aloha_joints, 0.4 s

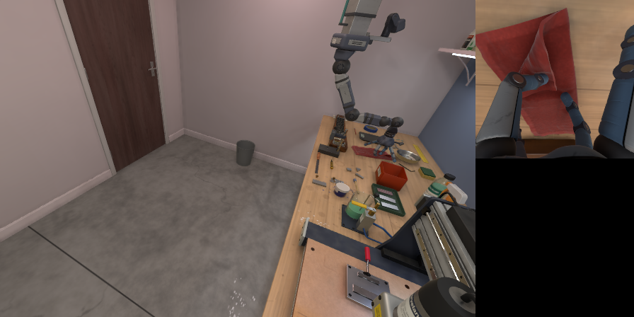R joints 30 26 76 0 -103 127, 388 -221 822, 0 0 -100, -92 -39 0, 36, tips 0 -25 147, 115 0 129, 0 26 146, -115 0 129. Torso joints 492. Base. Camera -706 -1451 1503, 5 83 -56, 100 1 10
[0.518, 0.453, 1.335, -0.001, -1.790, 2.221, 0.24, 0.000, -0.025, 0.147, 0.115, 0.000, 0.129, 0.000, 0.026, 0.146, -0.115, 0.000, 0.129, 0.492, 0.000, 0.000, 0.000]

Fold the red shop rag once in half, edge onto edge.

[0.511, 0.459, 1.320, -0.005, -1.782, 2.233, 0.13, 0.000, -0.016, 0.147, 0.115, 0.000, 0.129, 0.000, 0.018, 0.147, -0.115, 0.000, 0.129, 0.492, 0.000, 0.000, 0.000]
